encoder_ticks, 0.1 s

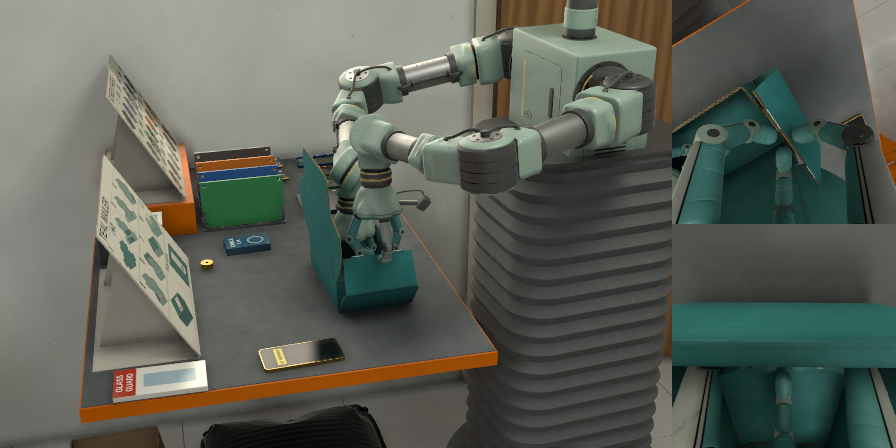R joints 80 17 -105 89 -125 85 81, 496 -51 -4, 1 0 -100, -86 51 -1, 14, tips 0 -16 127, 13 7 127, -13 7 127. L joints 87 26 -94 99 -134 113 124, 494 129 112, 1 14 -99, 2 99 14, 19, tips 0 18 133, 15 -9 132, -15 -8 133. Torso joints 420. Base. Camera 993 1624 887, -24 -88 -40, -96 28 -3
2960,2243,849,3055,630,3013,2967,14,0,-16,127,13,7,127,-13,7,127,3034,2347,980,3175,524,3339,3463,19,0,18,133,15,-9,132,-15,-8,133,420,0,0,2048

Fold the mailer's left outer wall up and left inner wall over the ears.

2949,2241,845,3047,628,3008,2965,28,0,-22,132,18,11,132,-19,11,132,3016,2440,1035,3205,570,3286,3404,54,0,41,136,32,-18,138,-32,-19,139,420,0,0,2048
